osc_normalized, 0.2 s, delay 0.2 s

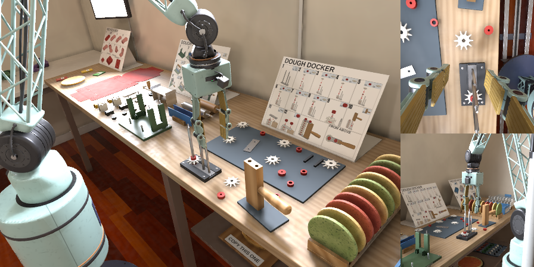R 503 -347 169, 0 2 -100, -98 18 0, 70. Camera -23 -1017 672, 50 71 -50, 76 -63 -13

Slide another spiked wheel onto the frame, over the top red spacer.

[0.014, -0.102, -0.236, -0.006, -0.004, -0.080, 0.21]
